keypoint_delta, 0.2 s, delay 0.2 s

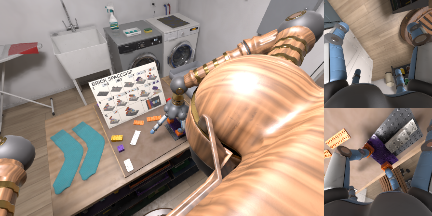R 76 714 513, 0 100 0, 49 0 -87, 77, tips 0 -48 179, 146 0 158, 0 48 179, -146 0 157. L -705 598 -107, 0 100 0, 65 0 76, 195, tips 0 110 179, 110 0 179, 0 -110 179, -110 0 179. Base. Head -50 48. Camera 1665, 0 75 66, 100 0 0

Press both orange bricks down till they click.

R499514500499500503503499495t500499500i499500501m500500500r500500500 L500500500500500500500500500 B500500500
